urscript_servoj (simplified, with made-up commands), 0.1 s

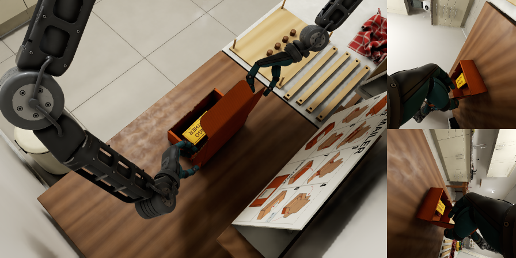R joints 44 54 -95 78 -46 68 -17, 317 -226 161, 14 77 -63, -99 15 -3, 29, tips 15 25 124, 21 69 125, 4 69 125, -13 68 121. L joints 36 57 -106 107 -29 16 -15, 225 90 158, 50 -59 -64, 78 63 3, 26, tips 15 -26 124, 21 -67 125, 4 -67 125, -13 -68 122. Torso joints 642. Base. Camera 580 -443 1079, -34 27 -90, 53 84 5
right: servoj([0.7636, 0.9497, -1.6593, 1.3657, -0.8076, 1.1819, -0.2903])
right: rq_move(177)
right: set_thumb([0.015, 0.025, 0.124])
right: set_index([0.021, 0.069, 0.125])
right: set_middle([0.004, 0.069, 0.125])
right: set_ring([-0.013, 0.068, 0.121])
left: servoj([0.6314, 0.9900, -1.8561, 1.8602, -0.5122, 0.2715, -0.2599])
left: rq_move(185)
left: set_thumb([0.015, -0.026, 0.124])
left: set_index([0.021, -0.067, 0.125])
left: set_middle([0.004, -0.067, 0.125])
left: set_ring([-0.013, -0.068, 0.122])
set_torso([0.642])
set_base([0.000, 0.000, 0.0000])

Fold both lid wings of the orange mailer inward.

right: servoj([0.7603, 0.9384, -1.6619, 1.3969, -0.8188, 1.1509, -0.2598])
right: rq_move(197)
right: set_thumb([0.015, 0.032, 0.122])
right: set_index([0.021, 0.065, 0.124])
right: set_middle([0.004, 0.067, 0.124])
right: set_ring([-0.013, 0.067, 0.121])
left: servoj([0.6618, 0.9467, -1.8792, 1.8516, -0.5192, 0.2457, -0.2234])
left: rq_move(200)
left: set_thumb([0.015, -0.032, 0.123])
left: set_index([0.021, -0.064, 0.124])
left: set_middle([0.004, -0.065, 0.124])
set_base([0.000, 0.000, -0.0001])
